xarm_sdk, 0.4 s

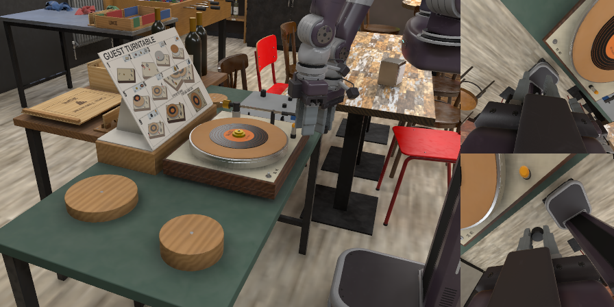R 323 198 124, 1 -1 -100, -44 -90 0, 25. L 339 423 211, 1 0 -100, 56 -83 1, 32. Base. Camera 182 1351 608, 31 -83 -46, -93 -36 2
right.set_servo_cartesian([322.5, 197.6, 124.0, 179.7, -0.7, -26.2])
right.set_gripper_position(227)
left.set_servo_cartesian([339.3, 422.8, 211.4, 179.5, -0.4, 34.2])
left.set_gripper_position(287)
base.move(0.0, 0.0, 0.0)

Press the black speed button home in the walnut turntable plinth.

right.set_servo_cartesian([306.6, 240.4, 119.9, 180.1, -0.3, -25.5])
right.set_gripper_position(136)
left.set_servo_cartesian([339.4, 422.7, 211.4, 179.4, -0.4, 34.2])
